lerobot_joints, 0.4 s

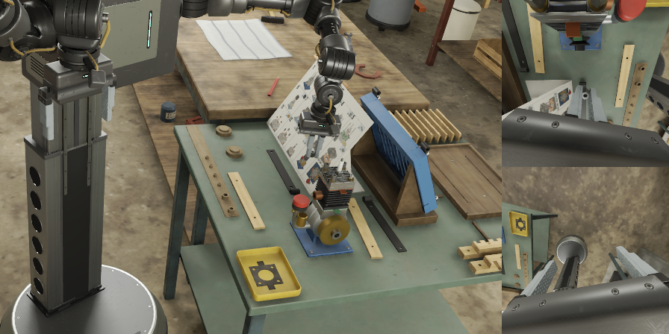R joints -29 146 46 97 -84 46 136, 477 -352 1391, 0 0 -100, 0 -100 0, 110. L joints 90 64 -107 106 -73 -5 91, 440 454 1005, 0 0 -100, -65 -76 0, 12. Torso joints 887. Base. Camera 1392 -956 2086, -52 63 -57, 69 71 15
{"right_j1.pos": -29.0, "right_j2.pos": 146.3, "right_j3.pos": 45.9, "right_j4.pos": 97.0, "right_j5.pos": -83.5, "right_j6.pos": 46.3, "right_j7.pos": 136.2, "right_grip.pos": 100, "left_j1.pos": 89.5, "left_j2.pos": 64.2, "left_j3.pos": -107.4, "left_j4.pos": 106.2, "left_j5.pos": -72.8, "left_j6.pos": -4.9, "left_j7.pos": 90.9, "left_grip.pos": 11, "t1.pos": 887.4, "forward.pos": 0.0, "left.pos": 0.0, "turn_left.pos": 0.0}

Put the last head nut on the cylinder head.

{"right_j1.pos": -29.1, "right_j2.pos": 146.1, "right_j3.pos": 46.0, "right_j4.pos": 97.1, "right_j5.pos": -83.5, "right_j6.pos": 46.2, "right_j7.pos": 136.3, "right_grip.pos": 100, "left_j1.pos": 106.4, "left_j2.pos": 55.2, "left_j3.pos": -117.3, "left_j4.pos": 98.6, "left_j5.pos": -74.9, "left_j6.pos": 7.2, "left_j7.pos": 126.5, "left_grip.pos": 0, "t1.pos": 888.4, "forward.pos": 0.1, "left.pos": 0.0, "turn_left.pos": 0.0}
